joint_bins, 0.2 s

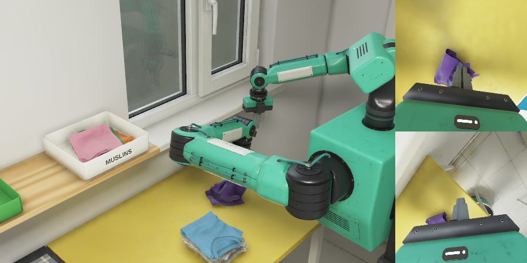R joints 100 38 -112 82 100 -75 -109, 682 -257 957, 0 1 -100, -49 -87 -1, 0. L joints 86 8 -105 84 87 -74 -8, 571 -52 858, 0 1 -100, -100 -9 0, 2. Torso joints 649. Base. Camera -458 1077 1907, 65 -58 -49, -67 -75 0

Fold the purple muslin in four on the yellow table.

127 128 128 128 127 129 128 1 133 128 129 128 133 126 138 0 131 128 128 128
